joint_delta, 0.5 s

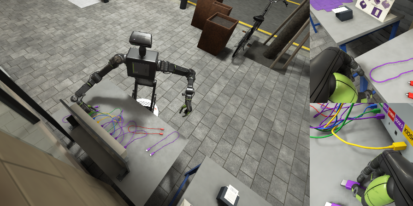R joints 31 45 -11 48 95 -91 -48, 445 -396 18, -35 50 -80, 81 59 1, 0, tips 21 39 121, 16 60 124, 6 44 67, -10 40 60, -21 40 54. L joints -43 59 48 121 60 -53 64, 396 460 180, 40 -44 -80, -74 -67 0, 18, tips 15 -24 124, 15 -70 125, 7 -43 74, -10 -41 66, -21 -39 59. Torso joints 457. Base. Camera 1108 235 1310, -57 -3 -82, -16 98 8

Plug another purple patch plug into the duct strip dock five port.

R494497499499498505497518t491483504i499506501m500500505r500500505l500500505 L500501500500500499501499t500500500i500500500m500500500r500500500l499500500 B500500500
